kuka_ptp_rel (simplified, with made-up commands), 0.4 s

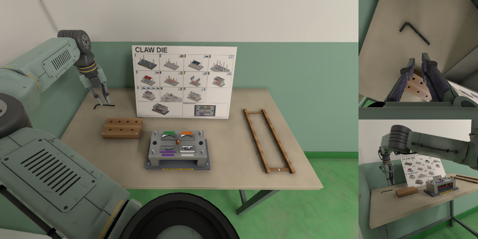R joints -68 108 101 71 69 86 -37, 748 332 84, 0 -1 -100, 59 -81 0, 16. Torso joints 618. Base. Head 0 49. Camera 234 0 545, 66 0 -76, 0 -100 0

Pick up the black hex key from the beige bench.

PTP_REL {A1 9.55, A2 -3.92, A3 5.32, A4 -20.69, A5 -0.93, A6 1.07, A7 -23.34}
